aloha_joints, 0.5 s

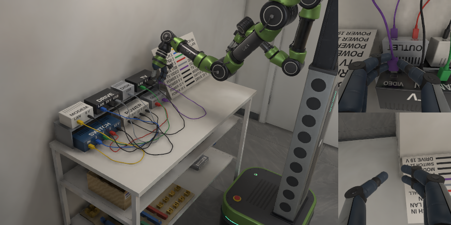R joints -3 -4 129 -42 -97 -94, 497 -277 970, 44 0 -90, -1 100 0, 25, tips 0 -21 146, 12 20 146, -12 21 147. L joints -3 30 78 -37 -99 -99, 661 245 915, 7 -7 -99, 10 99 -7, 12, tips 0 13 144, 12 -14 146, -12 -18 147. Torso joints 642. Base. Camera -380 1651 1764, 49 -71 -51, -81 -58 3
[-0.054, 0.516, 1.362, -0.638, -1.730, -1.735, 0.09, 0.000, 0.013, 0.144, 0.012, -0.014, 0.146, -0.012, -0.018, 0.147, -0.046, -0.068, 2.245, -0.727, -1.701, -1.639, 0.20, 0.000, -0.021, 0.146, 0.012, 0.020, 0.146, -0.012, 0.021, 0.147, 0.642, 0.000, 0.000, 0.000]

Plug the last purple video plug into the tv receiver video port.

[-0.048, 0.504, 1.373, -0.622, -1.681, -1.756, 0.00, 0.000, -0.001, 0.138, 0.012, -0.004, 0.142, -0.012, -0.002, 0.141, -0.047, -0.068, 2.244, -0.727, -1.701, -1.639, 0.20, 0.000, -0.021, 0.146, 0.012, 0.021, 0.147, -0.012, 0.020, 0.147, 0.642, 0.000, 0.000, 0.000]
